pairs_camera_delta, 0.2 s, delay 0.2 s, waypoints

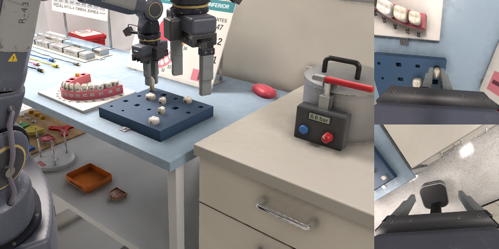R 6 -86 799, 1 90 43, 42 38 -82, 110. L -112 -138 1354, 1 91 42, 66 -32 68, 17. Base. Camera 511, -1 -91 -42

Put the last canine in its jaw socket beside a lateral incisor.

R: position x=+0 y=+0 z=+0 | L: position x=-25 y=-42 z=-16 rotation rx=+0.0 ry=-0.1 rz=+0.3 grip=-17
